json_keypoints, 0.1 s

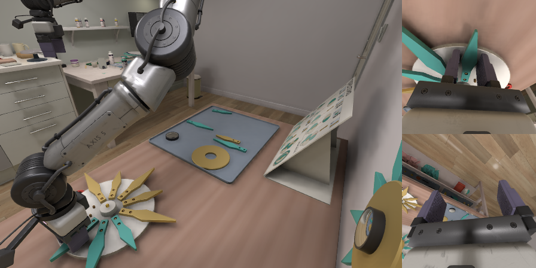R 553 -81 319, 0 0 -100, 0 -100 0, 94. L 396 552 26, 0 0 -100, 74 -67 0, 32. Base. Camera 188 863 451, -21 -83 -52, -97 23 2
{"right": {"points": [552.9, -80.7, 438.9, 553.0, -23.8, 318.9, 552.9, -137.8, 318.9]}, "left": {"points": [395.6, 551.4, 146.5, 415.5, 534.5, 26.5, 376.5, 569.4, 26.5]}, "base": [0.0, 0.0, 0.000]}

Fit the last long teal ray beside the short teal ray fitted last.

{"left": {"points": [395.6, 551.5, 150.0, 418.1, 532.1, 30.0, 373.9, 571.8, 30.0]}, "base": [-0.1, -0.1, 0.000]}
